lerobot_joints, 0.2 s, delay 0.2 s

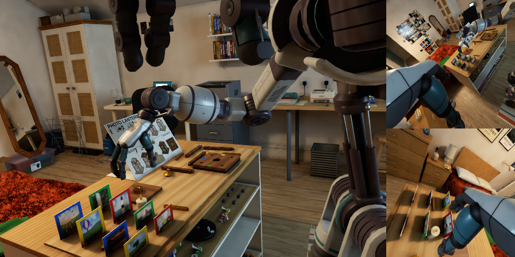R joints 29 47 -26 116 58 -71 -8, 578 -209 189, 0 -1 -100, 69 72 -1, 103, tips 22 -5 153, 34 117 155, 9 121 154. L joints 90 127 -56 135 132 -72 -32, 247 454 572, 0 0 -100, -71 70 0, 119, tips 22 14 152, 30 -130 154, 6 -130 154. Torso joints 559. Base. Camera 202 705 568, 17 -95 -25, -98 -16 -8
{"right_j1.pos": 29.5, "right_j2.pos": 46.8, "right_j3.pos": -26.3, "right_j4.pos": 116.3, "right_j5.pos": 57.8, "right_j6.pos": -70.7, "right_j7.pos": -8.3, "right_grip.pos": 87, "right_thumb_x.pos": 21.7, "right_thumb_y.pos": -4.6, "right_thumb_z.pos": 153.3, "right_index_x.pos": 33.6, "right_index_y.pos": 116.7, "right_index_z.pos": 155.3, "right_middle_x.pos": 8.7, "right_middle_y.pos": 121.2, "right_middle_z.pos": 154.5, "left_j1.pos": 89.5, "left_j2.pos": 126.7, "left_j3.pos": -56.1, "left_j4.pos": 135.1, "left_j5.pos": 132.3, "left_j6.pos": -72.2, "left_j7.pos": -32.4, "left_grip.pos": 100, "left_thumb_x.pos": 21.5, "left_thumb_y.pos": 13.7, "left_thumb_z.pos": 151.9, "left_index_x.pos": 29.9, "left_index_y.pos": -129.6, "left_index_z.pos": 153.6, "left_middle_x.pos": 5.8, "left_middle_y.pos": -130.2, "left_middle_z.pos": 154.5, "t1.pos": 558.8, "forward.pos": 0.0, "left.pos": 0.0, "turn_left.pos": 0.0}

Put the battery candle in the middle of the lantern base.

{"right_j1.pos": 32.0, "right_j2.pos": 46.7, "right_j3.pos": -29.4, "right_j4.pos": 109.8, "right_j5.pos": 70.2, "right_j6.pos": -70.2, "right_j7.pos": -29.2, "right_grip.pos": 61, "right_thumb_x.pos": 21.7, "right_thumb_y.pos": 12.6, "right_thumb_z.pos": 153.2, "right_index_x.pos": 33.6, "right_index_y.pos": 103.2, "right_index_z.pos": 154.9, "right_middle_x.pos": 8.6, "right_middle_y.pos": 103.7, "right_middle_z.pos": 154.5, "left_j1.pos": 89.5, "left_j2.pos": 126.7, "left_j3.pos": -56.1, "left_j4.pos": 135.1, "left_j5.pos": 132.3, "left_j6.pos": -72.2, "left_j7.pos": -32.4, "left_grip.pos": 100, "left_thumb_x.pos": 21.5, "left_thumb_y.pos": 13.7, "left_thumb_z.pos": 151.9, "left_index_x.pos": 29.9, "left_index_y.pos": -129.6, "left_index_z.pos": 153.6, "left_middle_x.pos": 5.8, "left_middle_y.pos": -130.1, "left_middle_z.pos": 154.5, "t1.pos": 558.7, "forward.pos": -0.2, "left.pos": 0.0, "turn_left.pos": 0.0}
